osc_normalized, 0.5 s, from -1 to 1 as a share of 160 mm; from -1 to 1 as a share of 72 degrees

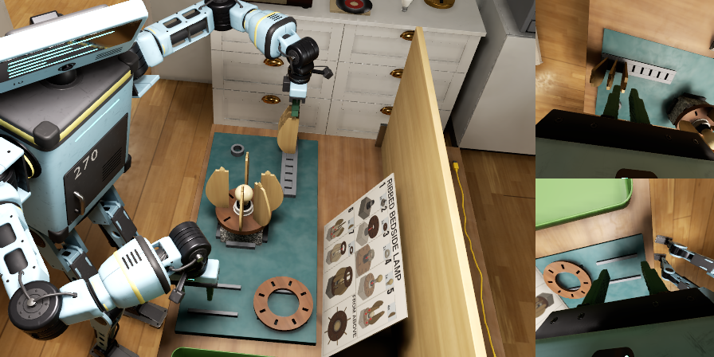R 486 -188 161, 0 2 -100, -93 -36 -1, 56. L 458 469 221, -1 0 -100, 36 -93 0, 17. Base. Camera 860 -719 1282, -25 62 -74, 91 42 5

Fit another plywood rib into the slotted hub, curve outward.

[0.000, 0.000, 0.000, 0.000, 0.000, 0.000, -0.01, 0.000, 0.001, -0.269, 0.000, 0.000, 0.000, 0.69, 0.000, 0.000, 0.000]
